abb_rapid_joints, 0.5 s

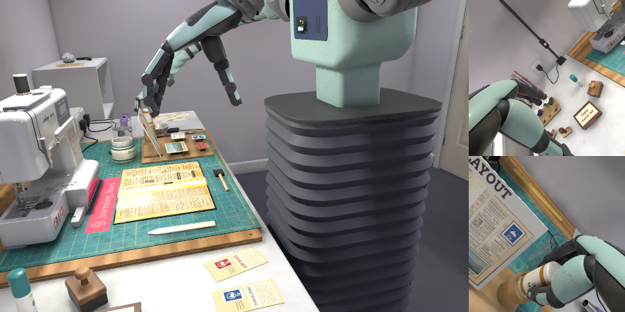R joints 45 81 -74 76 98 -21 10, 492 -521 110, 0 0 -100, 100 1 0, 25, tips 13 18 104, 18 56 106, 3 57 105. L joints -11 101 14 124 92 -63 60, 402 390 330, 0 0 -100, -100 0 0, 81, tips 13 10 103, 18 -89 104, 3 -89 105. Torso joints 311. Base. Camera 446 818 416, -19 -92 -35, -97 22 -4
T_ROB_R: MoveAbsJ [44.7,81.2,-74.5,75.9,98.4,-20.7,10.1], vmax, fine, tool0;
T_ROB_R: g_MoveTo 25.3;
T_ROB_R: Set_thumb [12.7,18.2,104.5];
T_ROB_R: Set_index [18.1,55.5,105.6];
T_ROB_R: Set_middle [3.4,56.6,105.2];
T_ROB_L: MoveAbsJ [-11.3,101.0,14.1,124.5,92.0,-63.0,59.6], vmax, fine, tool0;
T_ROB_L: g_MoveTo 80.6;
T_ROB_L: Set_thumb [12.7,10.3,103.3];
T_ROB_L: Set_index [17.8,-89.0,104.3];
T_ROB_L: Set_middle [3.4,-89.5,105.3];
Set_torso [311.4];
Set_base [0.0,0.0,0.0];

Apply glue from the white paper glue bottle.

T_ROB_R: MoveAbsJ [46.5,84.8,-73.9,79.7,98.3,-23.6,12.9], vmax, fine, tool0;
T_ROB_R: g_MoveTo 10.7;
T_ROB_R: Set_thumb [13.8,30.0,102.1];
T_ROB_R: Set_index [17.6,47.3,103.5];
T_ROB_R: Set_middle [3.6,53.2,104.2];
T_ROB_L: MoveAbsJ [-11.4,100.8,14.3,124.5,92.0,-63.2,59.5], vmax, fine, tool0;
Set_base [0.2,0.2,0.0];
